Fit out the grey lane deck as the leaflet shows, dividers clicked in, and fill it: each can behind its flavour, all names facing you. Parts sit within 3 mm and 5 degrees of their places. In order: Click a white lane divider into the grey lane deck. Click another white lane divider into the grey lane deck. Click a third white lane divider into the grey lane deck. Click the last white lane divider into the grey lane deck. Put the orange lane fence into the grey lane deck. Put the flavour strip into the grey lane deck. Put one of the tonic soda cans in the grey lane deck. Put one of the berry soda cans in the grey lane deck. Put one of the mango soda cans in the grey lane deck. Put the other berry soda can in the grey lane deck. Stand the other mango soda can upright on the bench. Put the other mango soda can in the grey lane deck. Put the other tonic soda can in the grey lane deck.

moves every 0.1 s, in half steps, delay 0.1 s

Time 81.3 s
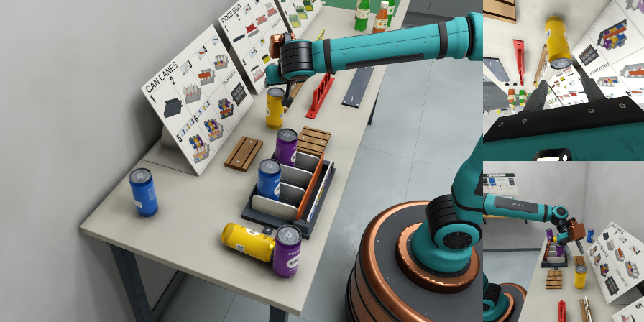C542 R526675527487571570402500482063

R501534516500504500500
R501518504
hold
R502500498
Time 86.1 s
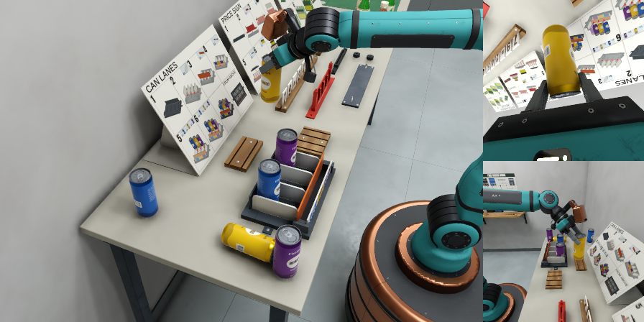C542 R518655518450571550430500429057

R478476437500454500500
R479478436500454500500
R477482434500454500500
R478484433498454501500
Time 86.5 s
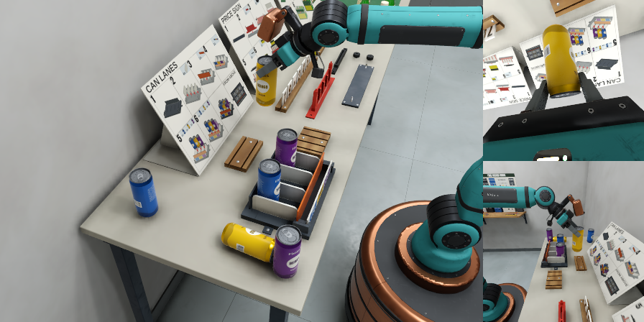C542 R514651507438571534453501412057

R478486431498454501500
R478488431501454502500
R479490429501454502500
R478492429500454500500
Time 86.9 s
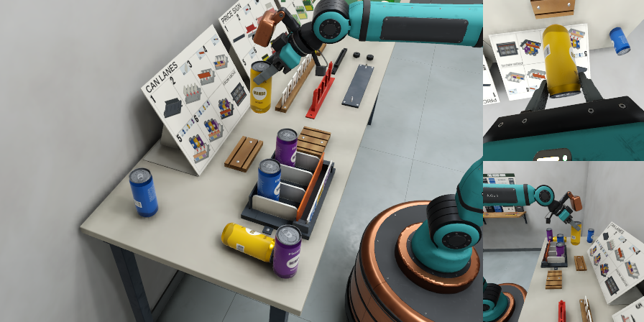C542 R509648494431571514481501402057

R479492428498456500500
R483494429498456500500
R488492430498454500500
R495492431500454500500
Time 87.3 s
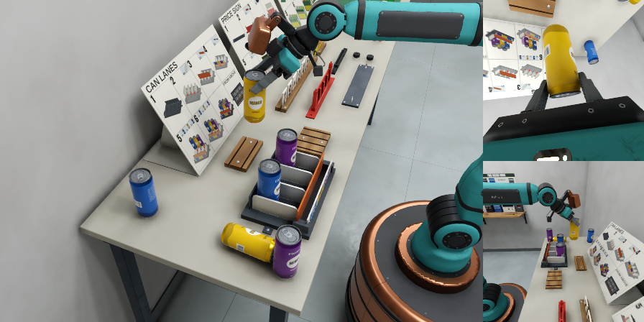C542 R505647480430571493510501400057

R503492434500454500500
R516494438498454500500
R536496449498454499500
R553500461498454499500
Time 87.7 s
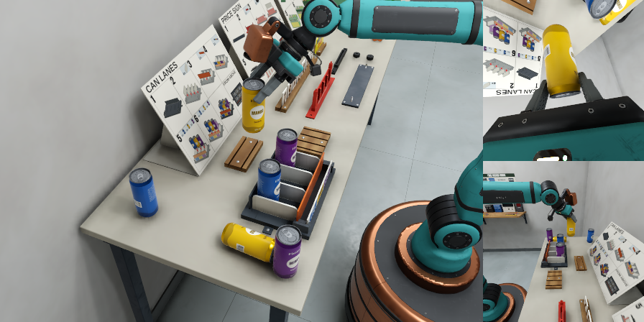C542 R505646468435571473539501408057

R560512470500454500500
R555528475500454500500
R547546479498456499500
R540560484498456499500
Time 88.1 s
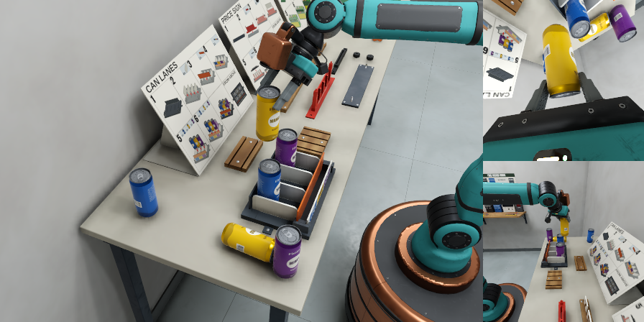C542 R515648461445571455564501423057

R531574488499456499500
R525586491499458499500
R516586495499464498500
R512578497500472500500
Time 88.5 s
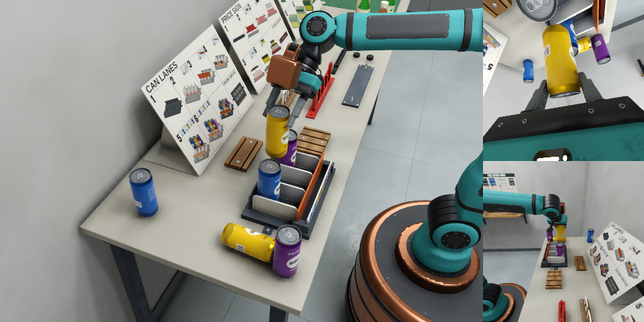C542 R521661459460571441583501444057

R509558499502482499500
R504536500
R504516500
hold
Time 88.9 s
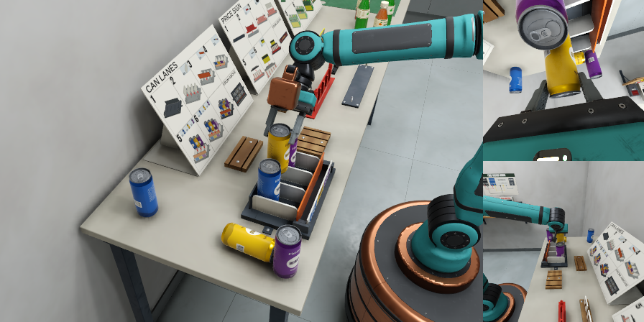C542 R522674458469571437590500456057

hold
hold
R500514500
R502532499498500501500
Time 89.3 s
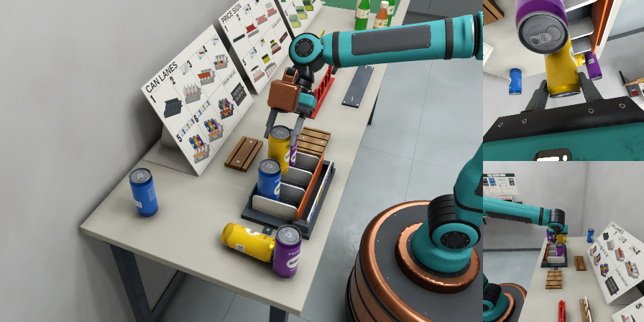C542 R522675458469571437590500456057

R502546499
R503546501
R503542501
R503538501
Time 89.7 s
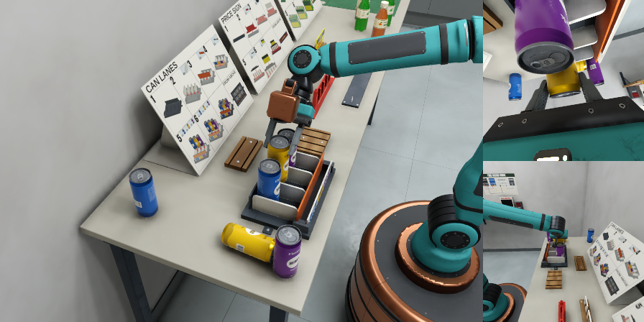C542 R522683458469570436590500456057

R502528499
R502518499
hold
R503500501
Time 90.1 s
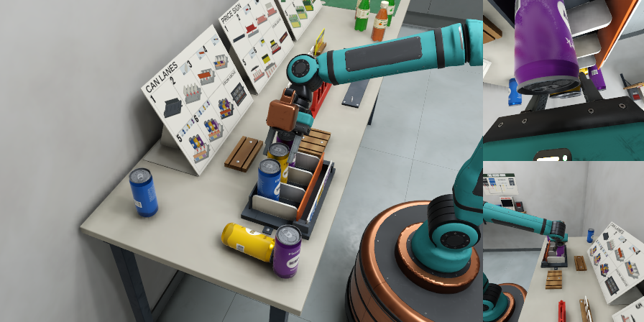C542 R522689458469571436590500456057

hold
hold
R502500499500500500510
R502500499500500500506
hold
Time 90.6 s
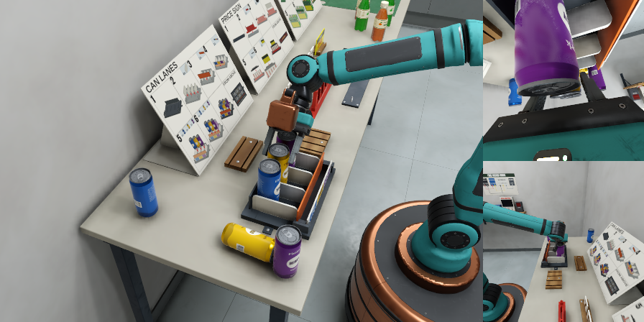C542 R522689458469570436590500456067

hold
hold
hold
hold
hold
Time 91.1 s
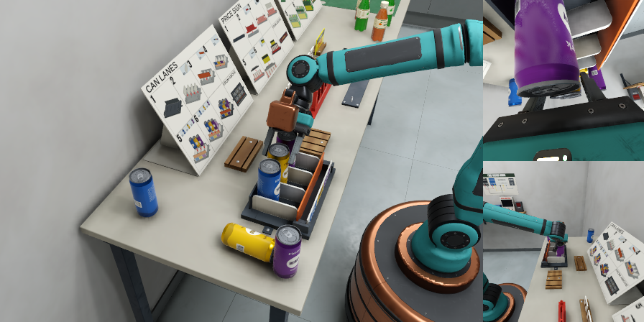C542 R522689458469570436590500456063

hold
R502470499
R502442499
R503418492500510500500
R504416480500522500500
